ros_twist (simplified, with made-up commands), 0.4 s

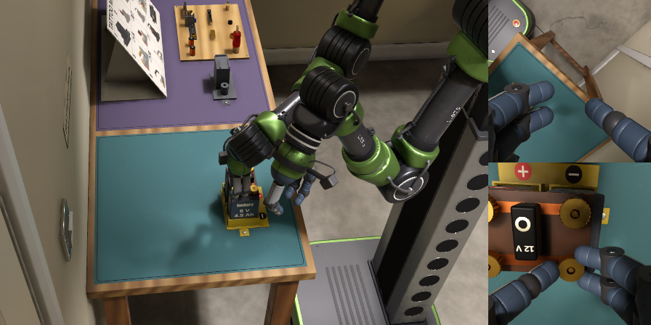R 483 78 127, 0 0 -100, -15 99 0, 12, tips 0 -16 144, 12 13 146, -12 13 146. L 440 350 412, 0 0 -100, 77 64 0, 25, tips 0 21 145, 12 -21 147, -12 -20 147. Base. Camera 677 1080 1365, -14 -65 -75, -99 14 6

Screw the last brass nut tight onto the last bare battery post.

right_twist: {linear: {x: 0.003, y: 0.002, z: 0.000}, angular: {x: 0.01, y: 0.02, z: 1.99}}
right_gripper: {position: 0.018}
right_thumb: {thumb_x: 0.000, thumb_y: -0.024, thumb_z: 0.006}
right_index: {index_x: 0.000, index_y: 0.024, index_z: 0.006}
right_middle: {middle_x: 0.000, middle_y: 0.029, middle_z: 0.008}
left_twist: {linear: {x: 0.000, y: 0.000, z: 0.000}, angular: {x: 0.00, y: 0.00, z: 0.00}}
left_gripper: {position: 0.025}
left_thumb: {thumb_x: 0.000, thumb_y: 0.000, thumb_z: 0.000}
left_index: {index_x: 0.000, index_y: 0.000, index_z: 0.000}
left_middle: {middle_x: 0.000, middle_y: 0.000, middle_z: 0.000}
cmd_vel: {linear: {x: 0.000, y: 0.000}, angular: {z: 0.000}}
